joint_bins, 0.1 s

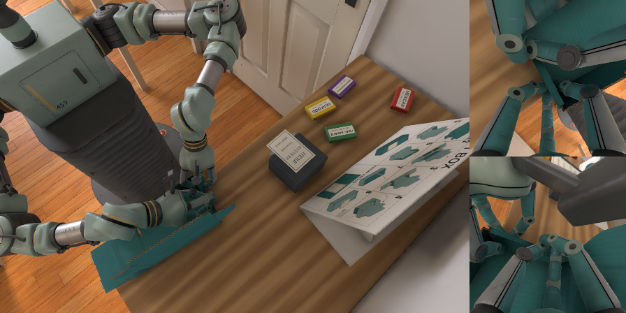R joints 79 16 -71 78 -102 60 -131, 611 111 70, 21 78 -59, 97 -22 5, 10, tips 0 6 140, 9 -12 143, 17 7 138. L joints 105 39 -103 104 -106 75 -51, 541 126 31, 23 -27 -93, -12 -96 24, 10, tips 0 20 147, 8 -5 147, -8 -6 146. Torso joints 204. Base. Camera 854 57 804, -37 23 -90, 65 76 -7

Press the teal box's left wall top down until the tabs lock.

128 128 128 128 128 128 128 0 128 127 128 129 127 127 128 130 128 128 128 128 128 128 128 128 15 128 128 128 128 128 128 128 128 128 128 128 128 128
